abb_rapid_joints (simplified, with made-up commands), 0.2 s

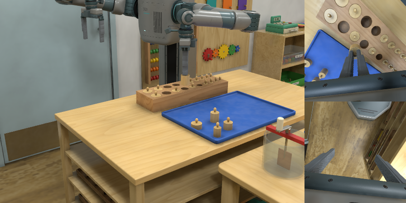R joints 104 32 -85 114 -74 97 -96, 511 -109 1017, 0 0 -100, 0 100 0, 128. L joints 91 80 -83 114 -87 97 -24, 476 502 925, 0 1 -100, -85 -53 -1, 11. Torso joints 622. Base. Camera 1883 1524 1432, -70 -62 -35, -66 76 -1
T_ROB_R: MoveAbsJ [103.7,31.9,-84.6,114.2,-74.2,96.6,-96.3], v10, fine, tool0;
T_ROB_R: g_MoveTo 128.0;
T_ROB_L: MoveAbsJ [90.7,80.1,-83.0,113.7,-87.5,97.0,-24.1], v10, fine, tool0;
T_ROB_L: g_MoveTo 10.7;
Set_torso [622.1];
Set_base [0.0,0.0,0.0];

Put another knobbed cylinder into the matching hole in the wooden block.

T_ROB_L: MoveAbsJ [90.5,74.9,-81.8,119.2,-85.8,97.4,-13.2], v300, fine, tool0;
T_ROB_L: g_MoveTo 0.0;
